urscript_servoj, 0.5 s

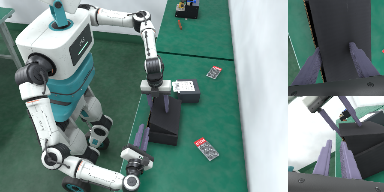R joints 30 39 -25 61 134 -94 -59, 471 -190 131, -6 100 0, 79 4 -62, 19. L joints 93 1 -98 73 87 -82 166, 511 -46 116, 14 1 -99, 99 6 15, 61. Torso joints 364. Base. Camera 628 -815 1004, -17 67 -72, 97 24 0
servoj([0.5294, 0.6741, -0.4336, 1.0617, 2.3427, -1.6444, -1.0315]) # right
rq_move(218) # right
servoj([1.6252, 0.0203, -1.7035, 1.2752, 1.5202, -1.4249, 2.8937]) # left
rq_move(134) # left
set_torso([0.364])
set_base([0.000, 0.000, 0.0000])

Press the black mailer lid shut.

servoj([0.5333, 0.6777, -0.4445, 1.0569, 2.3503, -1.6418, -1.0384]) # right
servoj([1.5712, 0.0393, -1.6790, 1.3444, 1.4240, -1.4300, 2.9521]) # left
rq_move(76) # left
set_torso([0.367])
set_base([0.000, 0.000, -0.0003])
